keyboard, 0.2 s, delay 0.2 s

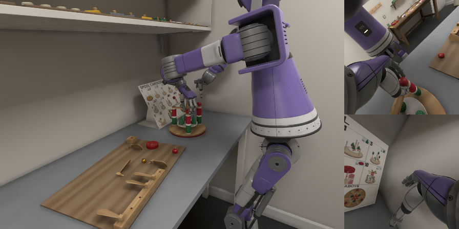R 185 329 1429, -5 91 42, -12 -42 90, 96, tips 15 -12 123, 21 106 124, 4 106 125, -13 107 122. L 73 346 1045, 2 100 1, -69 1 73, 28, tips 17 -25 124, 24 -68 125, 5 -69 125, -10 -41 59. Base. Camera 501, -1 33 94, 100 4 0

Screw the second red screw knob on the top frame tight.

L> s1 k1 q19 ring 0 0 1
